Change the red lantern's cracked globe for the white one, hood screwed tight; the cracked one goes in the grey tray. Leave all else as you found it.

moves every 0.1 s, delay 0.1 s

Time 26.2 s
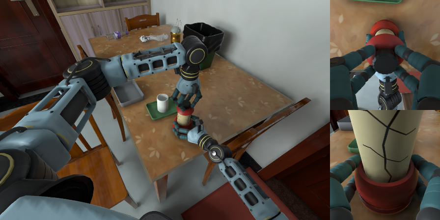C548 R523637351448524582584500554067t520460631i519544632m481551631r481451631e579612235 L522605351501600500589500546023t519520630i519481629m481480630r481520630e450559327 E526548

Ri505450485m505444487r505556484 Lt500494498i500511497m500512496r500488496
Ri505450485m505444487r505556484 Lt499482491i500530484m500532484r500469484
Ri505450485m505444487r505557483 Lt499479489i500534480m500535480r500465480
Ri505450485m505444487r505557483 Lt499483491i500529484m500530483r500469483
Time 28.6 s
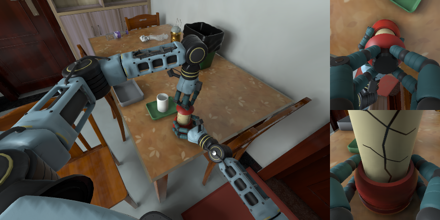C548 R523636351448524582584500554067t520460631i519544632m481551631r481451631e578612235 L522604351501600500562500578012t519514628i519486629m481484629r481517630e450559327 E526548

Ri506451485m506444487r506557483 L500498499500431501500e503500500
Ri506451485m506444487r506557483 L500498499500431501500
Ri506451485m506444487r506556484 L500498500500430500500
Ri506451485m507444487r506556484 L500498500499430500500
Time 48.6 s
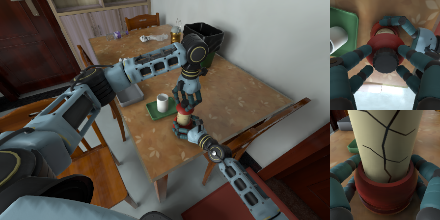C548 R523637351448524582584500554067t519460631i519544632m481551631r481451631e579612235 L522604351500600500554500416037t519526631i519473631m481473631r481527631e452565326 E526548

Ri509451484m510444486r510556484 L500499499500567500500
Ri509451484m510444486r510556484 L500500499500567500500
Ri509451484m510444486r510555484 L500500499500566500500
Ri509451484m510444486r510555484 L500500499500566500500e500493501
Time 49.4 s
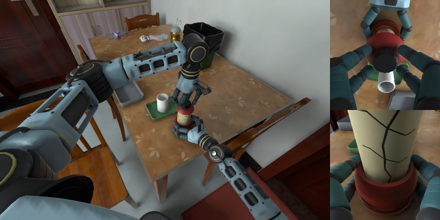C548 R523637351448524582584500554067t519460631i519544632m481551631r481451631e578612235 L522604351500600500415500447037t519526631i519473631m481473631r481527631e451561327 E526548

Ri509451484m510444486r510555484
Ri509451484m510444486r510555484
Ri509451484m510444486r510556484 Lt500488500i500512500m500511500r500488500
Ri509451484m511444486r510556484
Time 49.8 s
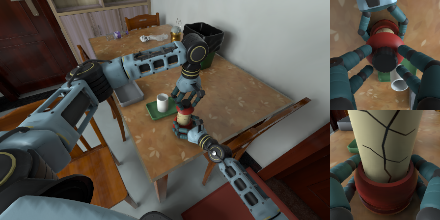C548 R523637351448524582584500554067t519460631i519544632m481551631r481451631e578612235 L522603351500600500406500465036t519526631i519473631m481473631r481527631e451561327 E526548

Ri509451484m511444486r510555484 Lt500495500i500507500m500511500r500490500
Ri509451484m511444486r510555484 Lt500501499i500500499m500505500
Ri509451484m511444486r510556483 Lt500492497i500512496m500508497r500491497
Ri509451485m511444486r510556484 Lt500480492i500528487m500524489r500475488
Ri509451484m511444486r510555484 Lt500474488i500536480m500532481r500466480
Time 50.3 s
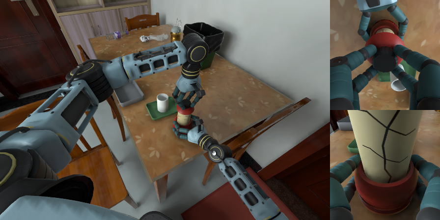C548 R523637351448524582584500554067t519460631i519544632m481551631r481451631e579612235 L522603351500600500406500465023t519519631i519480631m481482631r481518631e451561327 E526548

Ri509451484m511444486r510555484 Lm500531482
Ri509451485m511444486r510555484 Lt499478489i500534481m500529483r500470482
Ri509451485m511445486r510556484 Lt499478490m500528484r500470483
Ri509451485m511445486r510556484
Ri509451484m511445486r510555484
Ri509451484m511445486r510555484
Ri509451484m511445486r510555484
Ri509451484m511445486r510556484 L500499499500489500500t499480491i500531483m500527485r500472484
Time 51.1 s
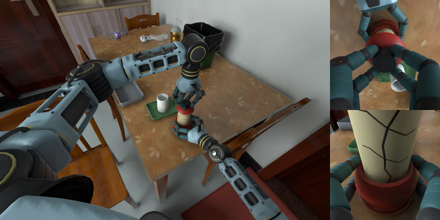C548 R523637351448524582584500554067t519460631i519544632m481551631r481451631e579612235 L522604351500600500406500465017t520516630i519482631m481485630r481514630e451561327 E526548

Ri509451484m511445486r510556484 L500499499500470500500t499481492i500530485m500525487r500474486
Ri509451484m511445486r510555484 L500499499500451500500t499482493i500529486m500524488r500475487
Ri509451484m511445486r511555484 L500499499500442500500t499481492i500530485m500525487r500474486
Ri509451484m511445486r510556483 L500499499500439500500t499479491i500533483m500527485r500471484e502501500
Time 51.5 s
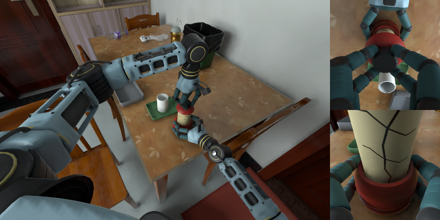C548 R523637351448524582584500554067t519460631i519544632m481551631r481451631e579612235 L522604351501600500426500433018t520516630i519482631m481485630r481515630e451562327 E526548

Ri509451484m511445486r510556483 L500499499500439500500t498478490i500535481m500529483r500469482
Ri508451484m511445486r511556483 L500499500500438500500t498477489i500535480m500530483r500469481
Ri508451484m511444486r511556483 L500499500500438500500t499478489i501534481m501529483r501469482
Ri508451484m511445486r511555484 L500498500500438500500t499478490m501529484r501470483
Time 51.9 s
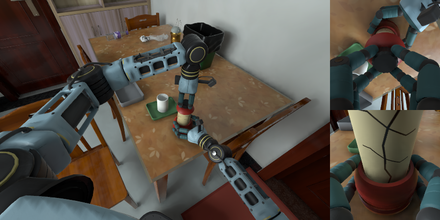C548 R523637351448524582584500554067t519460631i519544632m481551631r481451631e579612235 L522604351501600500489500401017t519516630i519483631m481485630r481515630e451563327 E526548

Ri508451484m511444486r511555483 L501498500500439500500i501533482m501528484e503501500
Ri508451484m511445486r511556483 L501497500500439500500
Ri508451484m511445486r511556483 L500496500500439500500
Ri508451484m511445486r511556483 L500495500500439500500
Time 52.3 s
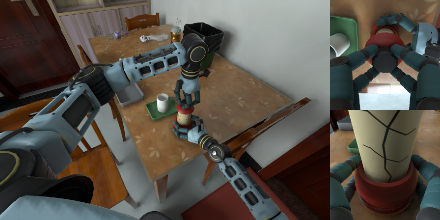C548 R523637351447524582584501554067t519460631i519544632m481551631r481451631e579612235 L522603351501600500558500419017t520516630i519483631m481485630r481515630e451564327 E526548

Ri508451484m511445486r511555484 L500494499500439500500
Ri508451484m511445486r511555484 L500494499500449500500t499479491i501532483m501527485r501471484
Ri508452484m511445486r511556483 L500497499500469500500
Ri508451484m511445486r511556483 L500499500500487500500
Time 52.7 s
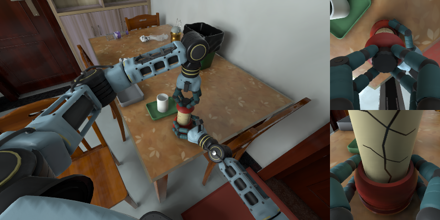C548 R523637351448524582584500554067t519460631i519544632m481551631r481451631e578612235 L522602351501600500596499473017t520516630i519482631m481485630r481515630e452566326 E526548

Ri508452484m511445486r511556483
Ri508452485m511445486r511555484
Ri508451485m511445486r511555484
Ri508451484m511445486r511556483 L500493500t499472485i501542472m501537475r501462474e500493501
Ri508451484m511445486r511556483 L500481500t498470483i501544468m501539472r501460470e501486502
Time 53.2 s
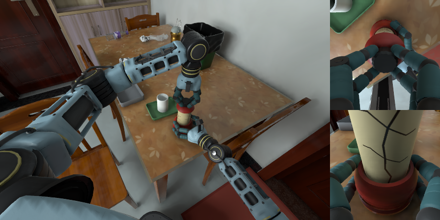C548 R523637351448524582584500554067t519460631i519544632m481551631r481451631e579612235 L522602351501600500598499479017t520516630i519482631m481485630r481514630e452566326 E526548

Ri508451485m511445486r511555484 L493470497500502500500i501544468m501539471r501459470e494478503
Ri508452484m511445486r511555484 L482467493500503500500t498475487i501539475m501534478r501465477e482472503
Ri508452484m511445486r511555484 L467477487500504501500t499479490i501534481m501529483r501470482e466474501
Ri508452485m511445486r511555484 L455496483500505501500t499476488i501538476m501533479r501467478e452483497
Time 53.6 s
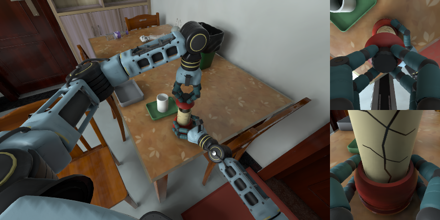C548 R522637351448524582584500554067t519460631i519543632m481551631r481451631e578612235 L520594350501600500597499477017t519516630i519483631m481486630r481514630e450560327 E526548

Ri508452485m511445486r511555484 L448515480500505501500t498473485i501542472m501536475r501463474e443497491
Ri508452485m511445486r511555484 L446527479499505500500t498470483i501545467m501539471r501460470
Ri508452484m511445486r511556483 L450534480499505500500i501545467m501539471r501460470
Ri508452484m511445486r511556483 L455541482499506501500i501544467m501539471r501460470
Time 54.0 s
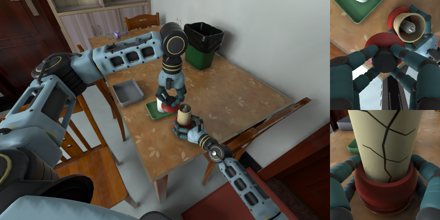C548 R523637351448524582584500554067t519460631i519543632m481551631r481451631e579612235 L504596345501600501596500472016t520515630i519483631m481486630r481514630e432556325 E526548

Ri508451485m511445486r511555484 L465549486499505501500i501544468m501539471r501460470
Ri508451485m511445486r511555484 L475556490499505501500
Ri508451484m511445486r511556483 L486559494499504501500
Ri508451484m511445486r511556483 L493560496
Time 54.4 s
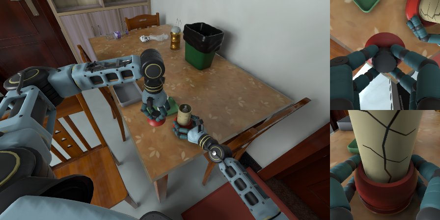C548 R523637351448524582584500554067t519460631i519544632m481551631r481451631e579612235 L491612340500600501594500467016t520515630i519483631m481486630r481514630e418562319 E526548

Ri508451485m511445486r511555484 L498554498500503500500
Ri508451485m511445486r511555484 L500544498
Ri508451485m511445486r511555484 L500532498
Ri508451485m511445486r511556484 L500523499
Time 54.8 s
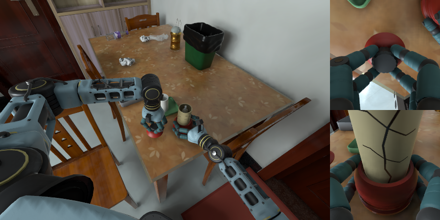C548 R523637351448524582584500554067t519460631i519544632m481551631r481451631e579612235 L489631339500600500593500463016t520515630i519483631m481486630r481514630e417568317 E526548

Ri508451485m511445486r511556484 L500516499t499484493i501526487m501523488r501477488
Ri508451485m511445486r511555484 Lt500501500i500501500m500500499r500501500
Ri508451485m511445486r511555484 Lt500502500i500498500m500498500r500502500
Ri508451484m511445486r511556483 Lt500504500i500496500m500496500r500503500
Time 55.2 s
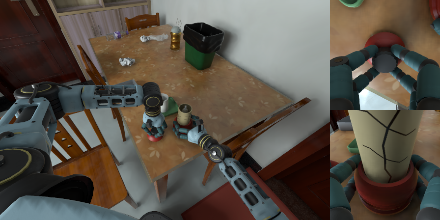C548 R523637351448524582584500554067t519460631i519544632m481551631r481451631e579612235 L490638339500600500593500463018t520516630i519482631m481485630r481515630e418570317 E526548

Ri508451484m511445486r511556483 Lt499509500i500490500m500490500r500511500
Ri508451485m511445486r511555484 Lt499512501i500489501m500488501r500513501
Ri508451485m511445486r511555484 Lt499510501i500488501m500487501r500514501
Ri508451485m512445486r511555484 Lt499503501i500496501m500487502r500506501
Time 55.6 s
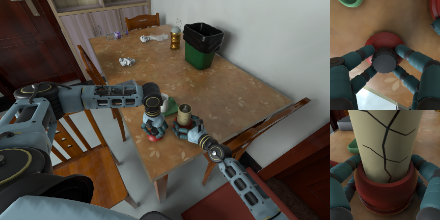C548 R523637351448524582584500554067t519460631i519543631m481551631r481451631e579612235 L490638339500600500593500463034t519525630i519475631m481479629r481523630e418570317 E526548

Ri508451485m512445486r511555484 Li500501500m500497501r500501500
Ri508451485m512445486r511555484 Lt500499500i500502500m500502500
Ri507451485m512445486r511555484
Ri507451485m512445486r511555484 Lm500502500
Ri507451485m512445486r511555484
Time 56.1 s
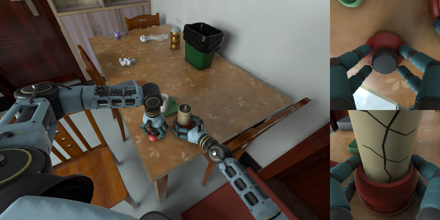C548 R523637351448524582584500554067t519460631i519543632m481551631r481451631e579612235 L489638339500600500593500463041t519528631i519471631m481470631r481529631e418570317 E526548

Ri507451485m512445486r511555484
Ri507451485m512445486r511555484 L500493499500501500500
Ri507451485m512445486r511555484 L500482499500502500500
Ri507451485m512445486r511555484 L504468501500509498500t500512500i500488500m500488500r500512500
Ri507451485m512445486r511555484 L512457504500518496500t500515500i500486500m500485500r500514500
Ri507451485m512445486r511555484 L521452509501529493500
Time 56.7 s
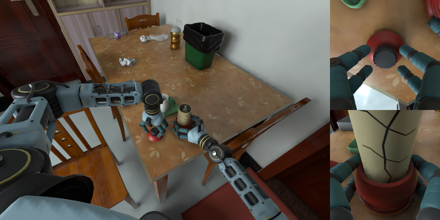C548 R523637351448524582584500554067t519460631i519543632m481551631r481451631e579612235 L490633339501600500592499460045t519531631i519469631m481470631r481531631e417569317 E526548

Ri507451485m512445486r511555484 L529455512502538491500
Ri507451485m512445486r512555484 L534459514503545490500r500503500
Ri507451485m512445486r512555484 L537462516505547489500e519490511
Ri507451485m512445486r512555484 L537463516507548488500i500499500
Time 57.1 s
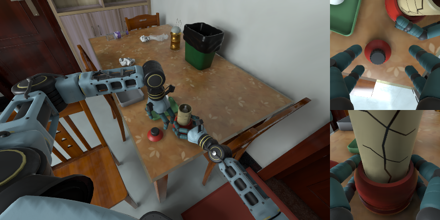C548 R523637351448524582584500554067t519460631i519543632m481551631r481451631e579612235 L498618343510599500568493427069t519543631i519458631m481457631r481542631e420565320 E526548

Ri507451485m512445486r512555484 L537463516509547488500
Ri507452485m511445486r512555484 L534466514509543489500
Ri507451485m511445486r512555484 L529471512509536490500
Ri507451485m511445486r512555484 L521479508507526493500
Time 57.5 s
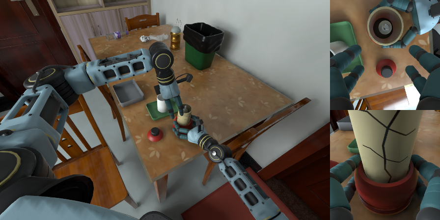C548 R523637351448524582584500554067t519460631i519543631m481551631r481451631e579612235 L511605349523597499518494402069t519543631i519457631m481457631r481543631e428562323 E526548

Ri507452485m511445486r512555484
Ri507452485m511445486r512555484
Ri507451485m511445486r512555484
Ri507451485m511445486r512555484
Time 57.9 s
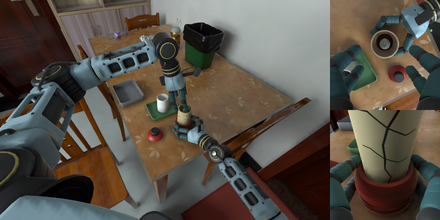C548 R523637351448524582584500554067t519460631i519543631m481551631r481451631e579612235 L517600351528596498495500400069t519543631i519457631m481457631r481543631e431562324 E526548

Ri507451485m511445486r512555484
Ri507451485m512445486r512555484
Ri507451485m512445486r512555484
Ri507451485m512445486r512555484 L500500499
Ri507451485m512445486r512555484
Ri507451485m512445486r512555484
Ri507452485m512445486r512555484
Ri507452485m512445486r512555484
Ri507451485m512445486r512555484
Ri507451485m512445486r512555484 L501502499t500496500i500504500m500504500r500496500
Ri507451485m512445486r512555484 L504512499i500505500m500506500r500494500
Ri507451485m512445486r512555484 L507524498500501499500i500503500m500503500r500497500
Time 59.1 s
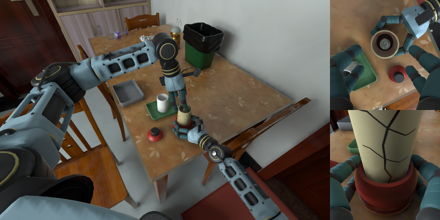C548 R523637351448524582584500554067t519460631i519543632m481551631r481451631e579612235 L517601351529596499495500400066t519541631i519459631m481459631r481541631e431562324 E526548

Ri507451485m512445486r512555484 L510534498t500496500i500505500m500505500r500494500
Ri507452485m512445486r512555484 L512537498t500499500i500500499m500499500r500501500
Ri507452485m512445486r512555484 L511534498i500499500m500499500r500501500
Ri507451485m512445486r512555484 L508527498t500501500m500499500
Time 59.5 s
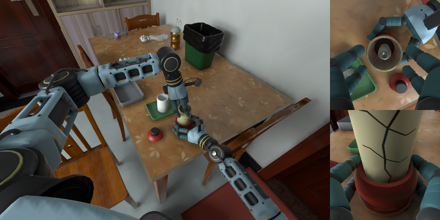C548 R523637351448524582584500554067t519460631i519543631m481551631r481451631e579612235 L520612351529596498494500400059t519538631i519462631m481462631r481538631e433566324 E526548

Ri507451485m512445486r512555484 L505515498i500499500e503503500
Ri507452485m512445486r512555484
Ri507452485m512445486r512555484
Ri507451485m512445486r512555484 Lt500494500i500506500m500506500r500494500
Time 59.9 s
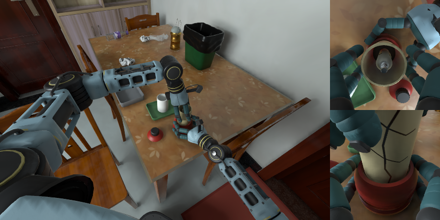C548 R523637351448524582584500554067t519460631i519543631m481551631r481451631e579612235 L522617350529596498494500400061t519538631i519461631m481461631r481539631e434568324 E526548

Ri507451485m512445486r512555484 Lt500488500i500512500m500512500r500488500
Ri507451485m512445486r512555484 Lt500488500i500512500m500512500r500488500
Ri507452485m512445486r512555484 Lt500498500i500504500m500504500r500496500
Ri507452485m512445486r512555484 Lt500495498i500508498m500508498r500493498
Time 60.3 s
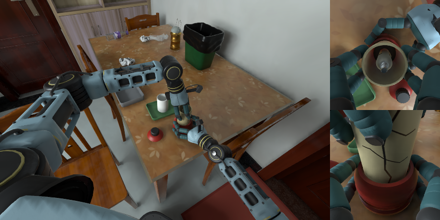C548 R523637351448524582584500554067t519460631i519543632m481551631r481451631e579612235 L522617351529596498494500400045t519530632i519469631m481469631r481530631e434568324 E526548

Ri507451485m512445486r512555484 Lt500491498i500514497m500514497r500488497
Ri507451485m512445486r512555484 Lt500490498i500515497m500515497r500487497
Ri507452485m512445486r512555484 Li500514497m500514497
Ri507452485m512445486r512555484
Ri507452485m512445486r512555484
Ri507451485m512445486r512555484
Ri507451485m512445486r512555484
Ri507452485m512445486r512555484 L500497499
Ri507452485m512445486r512555484 L500485499500499500500
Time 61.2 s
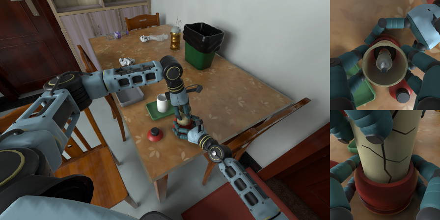C548 R523637351448524582584500554067t519460631i519543632m481551631r481451631e579612235 L522617351529596498494500400043t519530631i519470631m481470631r481529631e434568324 E526548

Ri507452485m512445486r512555484 L500469499
Ri507451485m512445486r512555484 L500451499500498500500
Ri507451485m512445486r512555484 L499439500
Ri507452485m512445486r512555484 L496434502499496501500
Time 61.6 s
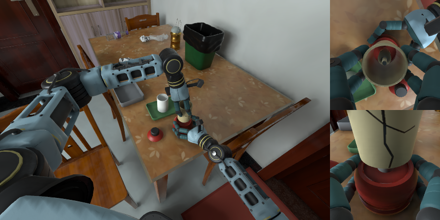C548 R523637351448524582584500554067t519460631i519543631m481551631r481451631e579612235 L522609350530596499495500400043t519530631i519470631m481470631r481529631e434565325 E526548

Ri507452485m512445486r512555484 L491438507499493502500
Ri507452485m512445486r512555484 L476460518498485503500e496480501
Ri507451485m512445486r512555484 L462484530498477504500e485489497
Ri507452485m512445486r512555484 L451503538498471505500e477495494
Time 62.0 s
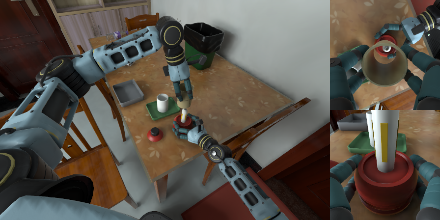C548 R523637351448524582584500554067t519460631i519543631m481551631r481451631e578612235 L518589353528596500503499400043t519530631i519470631m481470631r481529631e435557326 E526548

Ri507452485m512445486r512555484 L447511541498469505500e477499493
Ri507452485m512445486r511555484 L447514542499468504500
Ri507451485m512445486r511555484 L447514542500468504500
Ri507452485m512445486r511555484 L447514541500468504500
